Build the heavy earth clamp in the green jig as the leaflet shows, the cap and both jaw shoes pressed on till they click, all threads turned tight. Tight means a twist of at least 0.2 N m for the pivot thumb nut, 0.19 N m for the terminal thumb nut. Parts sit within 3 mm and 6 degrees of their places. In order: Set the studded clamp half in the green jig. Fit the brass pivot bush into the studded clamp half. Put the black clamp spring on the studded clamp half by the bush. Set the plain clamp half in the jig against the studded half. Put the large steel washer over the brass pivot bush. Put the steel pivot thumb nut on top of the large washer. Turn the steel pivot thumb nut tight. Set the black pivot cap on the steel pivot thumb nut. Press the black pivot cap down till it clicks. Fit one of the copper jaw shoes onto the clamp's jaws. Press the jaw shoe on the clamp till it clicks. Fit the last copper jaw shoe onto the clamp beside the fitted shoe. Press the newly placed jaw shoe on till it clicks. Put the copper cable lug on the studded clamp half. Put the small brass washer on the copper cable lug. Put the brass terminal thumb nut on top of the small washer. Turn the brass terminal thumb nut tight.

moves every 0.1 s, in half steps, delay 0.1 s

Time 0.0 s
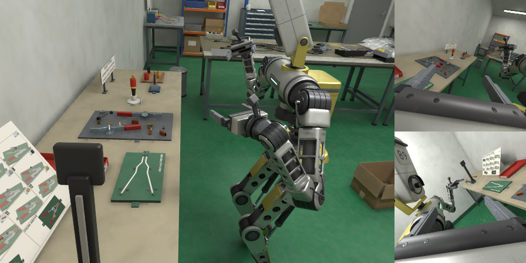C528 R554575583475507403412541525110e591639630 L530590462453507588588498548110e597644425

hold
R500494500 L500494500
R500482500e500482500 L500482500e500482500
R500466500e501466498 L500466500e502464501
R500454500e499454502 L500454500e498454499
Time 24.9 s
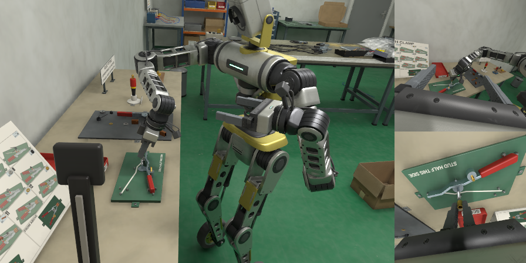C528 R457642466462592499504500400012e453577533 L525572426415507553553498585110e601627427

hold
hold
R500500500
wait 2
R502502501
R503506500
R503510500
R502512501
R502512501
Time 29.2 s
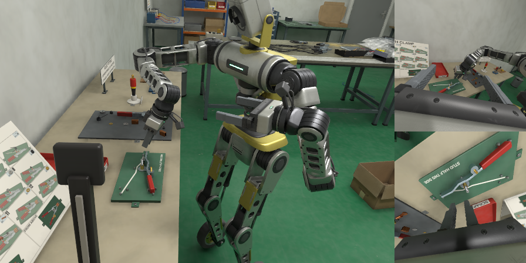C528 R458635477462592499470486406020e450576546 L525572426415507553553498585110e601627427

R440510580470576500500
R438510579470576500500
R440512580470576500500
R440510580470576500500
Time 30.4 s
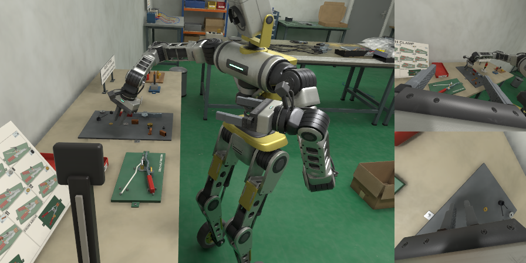C528 R418641530461592500426468559020e460579600 L525572426415507553553498585110e601627427

R440510580469574501500
R440510580469574501500e521486531
R443508575470572500500e514484521
R447508570473566502500
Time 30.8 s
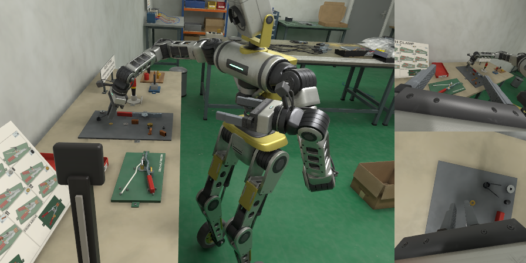C528 R404644547460592501472487595020e465577606 L525572426415507553553498585110e602627427

R455508559478556503500
R464506548482544501500
R472504537486532499500
R482502524490522500500
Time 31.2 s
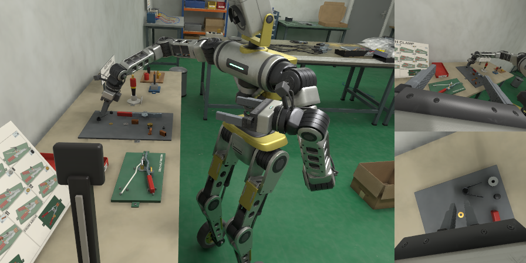C528 R396645558460592501508502600020e466576608 L525572426415507553553498585110e602627427

R490500513494512501500
R496500505499504502500
hold
hold
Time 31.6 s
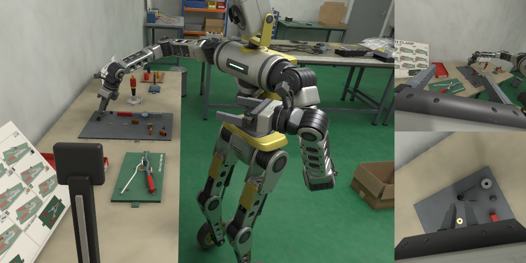C528 R393645562460592501519507598020e467576609 L525572426415507553553498585110e602627427

hold
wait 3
R494506501500500490511
R489512502501500478500
R482518501501498466500
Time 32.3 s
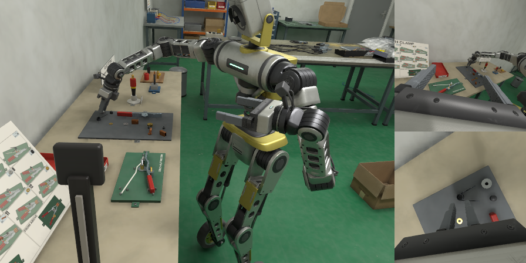C528 R393646562465594501519506598031e465577606 L525572426415507553553498585110e602627427

R479522502500496457500
R482526501500498457500
R487528500499498464500
R492530501500498480500
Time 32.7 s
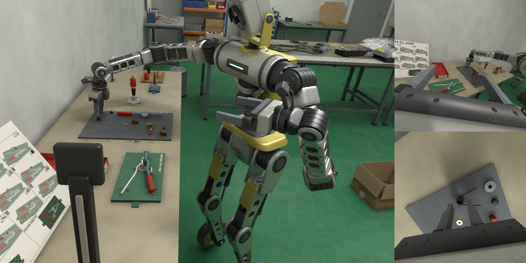C528 R389651562491600501518501598031e457582593 L525572426415507553553498585110e602627427

R498528503
R499522504
R499514502
R500508500
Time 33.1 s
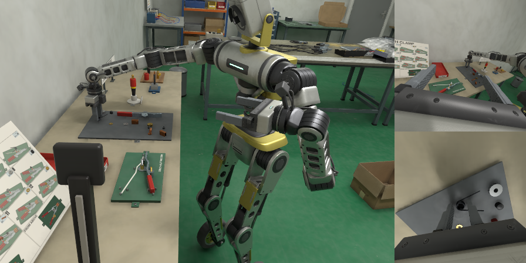C528 R388656562500600500517500599031e454585585 L525572426415507553553498585110e602627427

hold
hold
hold
hold
R499500502498500499469
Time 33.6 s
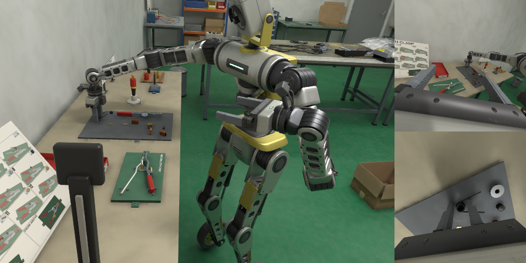C528 R388658562500600501517499599031e454585585 L525572426415507553553498585110e602627427

hold
R500500500
hold
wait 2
R500478500501500508500
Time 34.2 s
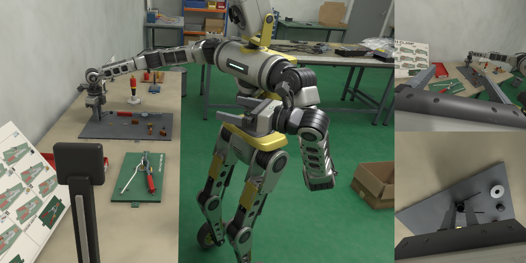C528 R388658562500600500517500599021e454585584 L525572426415507553553498585110e602627427

R501454498501500518500
R506432495500494527500
R514424485500486533500
R525438466503468530500
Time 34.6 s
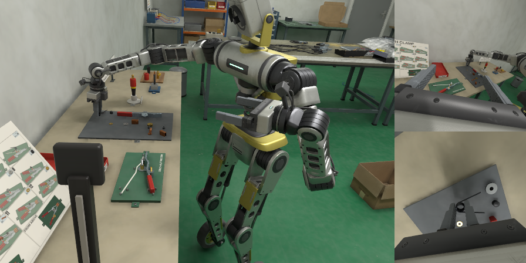C528 R389646562484599500514502599021e460579599 L525572426415507553553498585110e602627427

R539460445506450522500
R551480429512434517500
R560494417516424515500
R562498414519422512500
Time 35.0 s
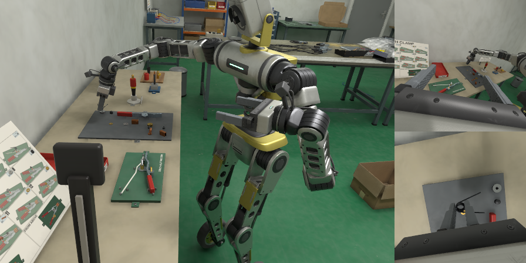C528 R396639551469595497480497598021e463576604 L525572426415507553553498585110e602627427

R562498414520422510500
R562500414520420507500
R563502413519420504500e480504470
R561500413519422504500e476502462
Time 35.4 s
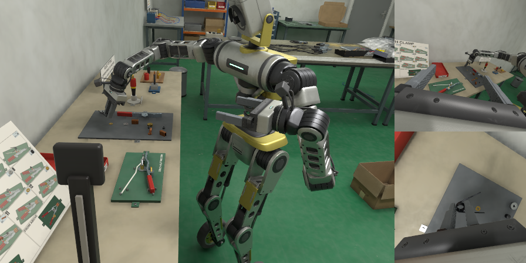C528 R410638533465593491429480568021e462578602 L525572426415507553553498585110e602627427

R561500413519422504500
R562502414519420504500
R561500416519420504500
R561500416522420504500
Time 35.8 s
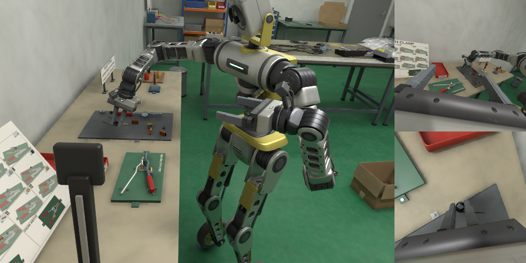C528 R426638511469594484405469504021e455580589 L525572426415507553553498585110e602627427

R562502414523420502500
R561504416524422498500
R560504417525422494500e479496402
R558504416523420492500e485492401
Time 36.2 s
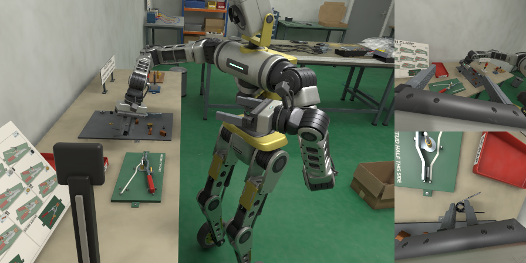C528 R438639495477596485417472451021e451581576 L525572426415507553553498585110e602627427

R558504416522420491500
R556504422520426490500
R550504430516434489500
R541504443510444490500
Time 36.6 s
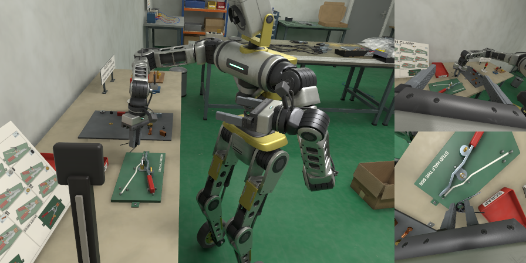C528 R452640475492599493464491407021e450580548 L525572426415507553553498585110e602627427

R531506456507456490500
R522508471508472493500
R512510484506484495500
R505508494
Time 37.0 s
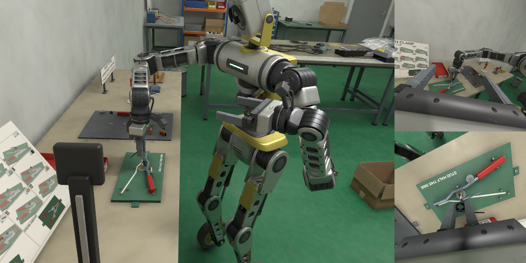C528 R459642467499600499492498400021e452580539 L525572426415507553553498585110e602627427

hold
R500500500500500500500
hold
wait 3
R499510502500498503500
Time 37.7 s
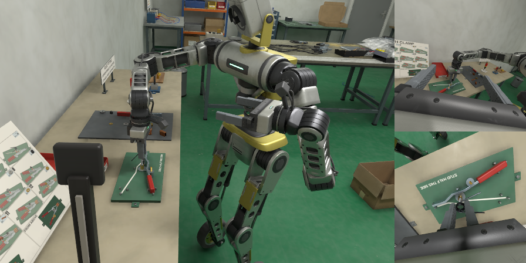C528 R459642466500600499493499400021e452581538 L525572426415507553553498585110e602627427

R499520502501496506500
R502528501502498511500
R503528500500500517500
R503528500500500517500
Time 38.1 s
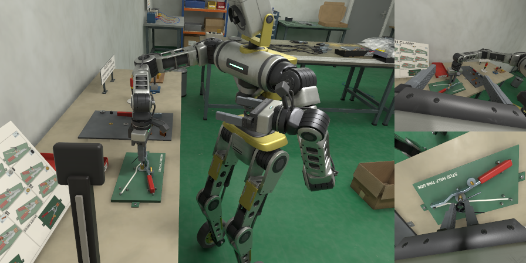C528 R459647466494600500495500400021e453582537 L525572426415507553553498585110e602627427

R503524500499500512500
R502518501500500507500
R500510500
R498506499
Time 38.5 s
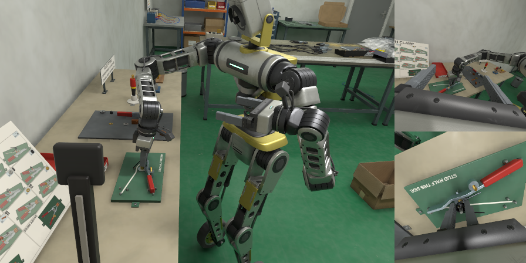C528 R459651466486599499495499400021e454584536 L525572426415507553553498585110e602627427

R498504499
R499502502
hold
R499502502501500498500
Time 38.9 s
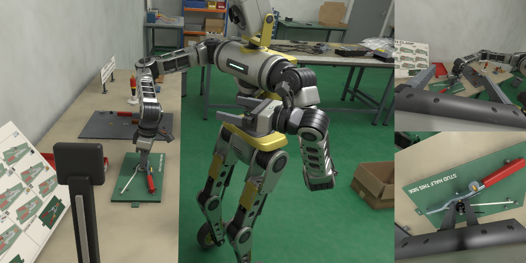C528 R459652466486599499495499400021e454584536 L525572426415507553553498585110e602627427

R498502499500500497500
R497502498499500494500
R497500500500500493500
R499500502501500488500
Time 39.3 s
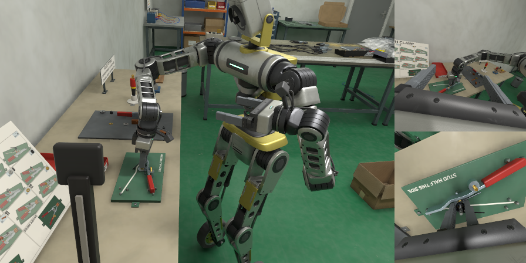C528 R459653466488599499495499400021e454584537 L525572426415507553553498585110e602627427

R500502500501500486500
R500502500501500486500
R502502501500500490500
hold
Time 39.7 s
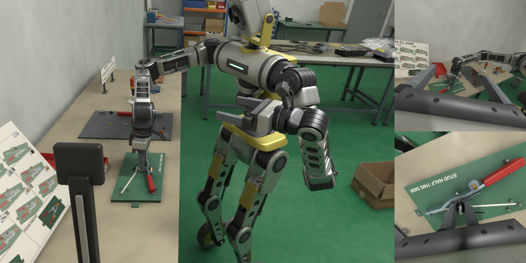C528 R459653466498600500495500400021e454585537 L525572426415507553553498585110e602627427

hold
hold
R498502499500498500500
R500508500500494500500
R500512500501490498500
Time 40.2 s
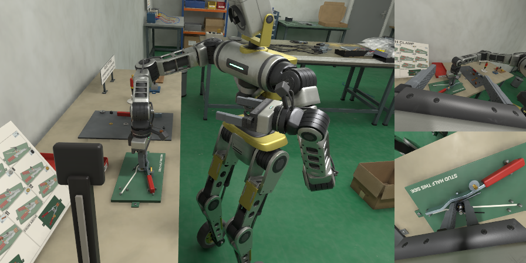C528 R459653466499600500496500400021e454585537 L525572426415507553553498585110e602627427

R500512500500488500500
R500510500500488500500
R500506500
hold
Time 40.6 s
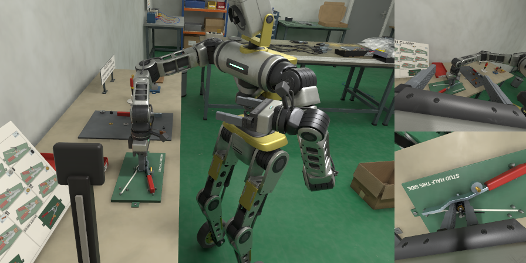C528 R459656466500600500504500400021e454586537 L525572426415507553553498585110e602627427

hold
R500502500500500500510
R500502500500500500506
hold
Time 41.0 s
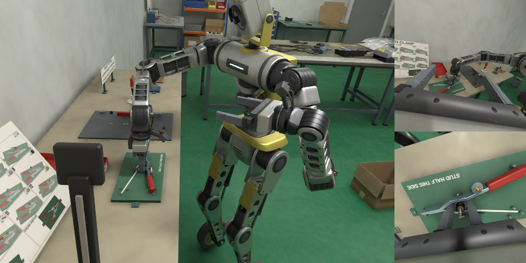C528 R459656466500600500505500400029e454587537 L525572426415507553553498585110e602627427

hold
R500490500
R500472500
R500446500
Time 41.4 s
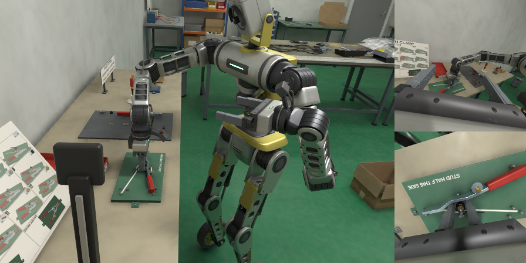C528 R459654466500600500505500400027e454586537 L525572426415507553553498585110e602627427

R500420503500502500500
R500416513500512500500
R500434530500526503500
R497460550501544506500
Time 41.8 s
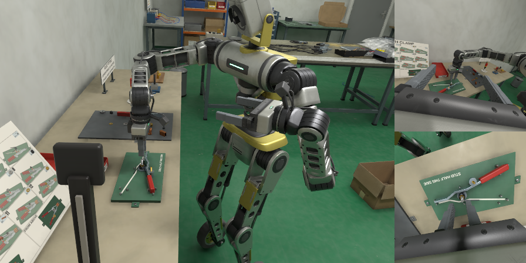C528 R459638468499600500498500400027e452579539 L525572426415507553553498585110e602627427

R496484572501562506500
R496502585500574507500
R497510590498580509500
R496510592497582508500
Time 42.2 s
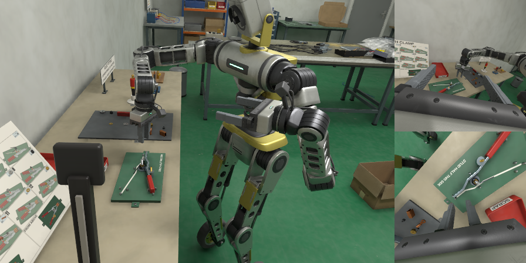C528 R458635485494600501452498412027e449577553 L525572426415507553553498585110e602627427

R496510592496582509500
R496510592496580509500
R496510592494580508500
R496510592493582510500
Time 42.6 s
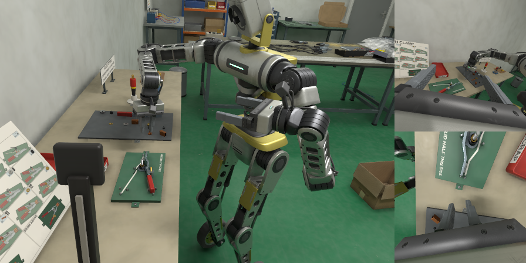C528 R457638505488599502411491456027e450578572 L525572426415507553553498585110e602627427

R496510592492582511500
R495510589490580510500
R495510589488580509500
R496510592487580510500
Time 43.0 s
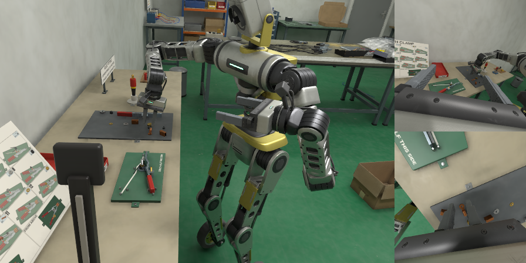C528 R455640527482598503405482524027e459578597 L525572426415507553553498585110e602627427

R496510592486580512500
R494510591486580512500
R494510591484578511500
R494510591483578512500
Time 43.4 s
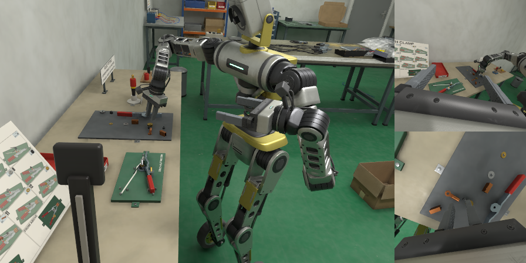C528 R454642548476597505438481576027e473572615 L525572426415507553553498585110e602627427

R494508591483578512500
R497508588482574511500
R499508582482568511500e576464542
R498508569484560511500e563474530
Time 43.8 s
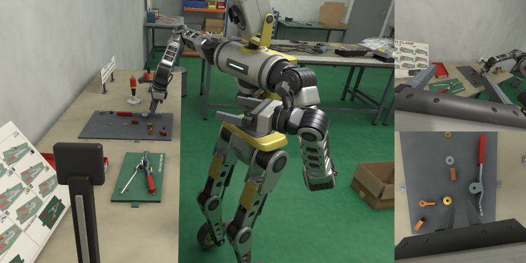C528 R453644567471595506489490599027e489562626 L525572426415507553553498585110e602627427

R499506554487548508500
R500504543491536506500
R498502529492524504500
R498502516496514502500
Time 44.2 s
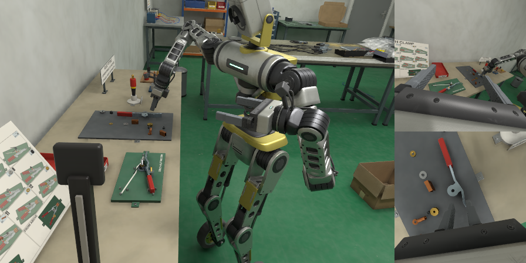C528 R453645576468595507517498599027e497559629 L525572426415507553553498585110e601627427

R500502507499506502500
hold
R500500500
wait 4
R497510500500500500488
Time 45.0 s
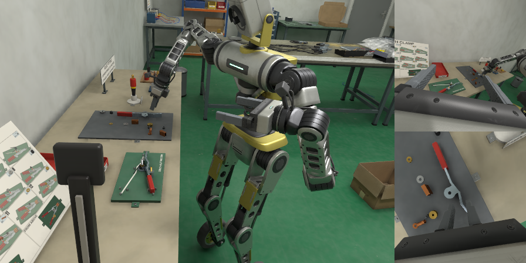C528 R453645578468594507521500598027e498558630 L525572426415507553553498585110e602627427

R495524504
R492534504
R489538504
R489536502
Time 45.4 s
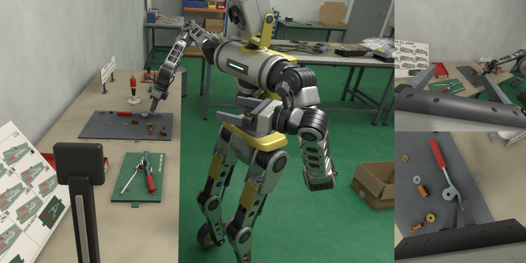C528 R451651578468594507521500598015e494560629 L525572426415507553553498585110e602627427

R492528501501500498500
R493518502
R496512502
hold
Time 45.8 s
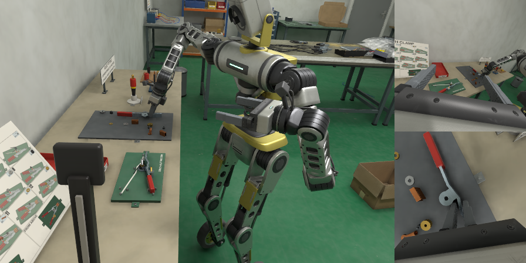C528 R449657579468595507521499598015e491562627 L525572426415507553553498585110e602627427

hold
hold
R500500500500500500486
hold
hold
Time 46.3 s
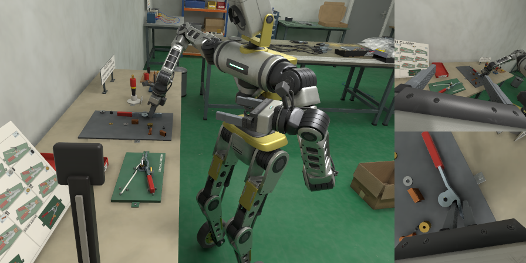C528 R449657579468595507521499598005e491562627 L525572426415507553553498585110e602627427

R500500500
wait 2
R500480500
R501458498
R500438493500498500500
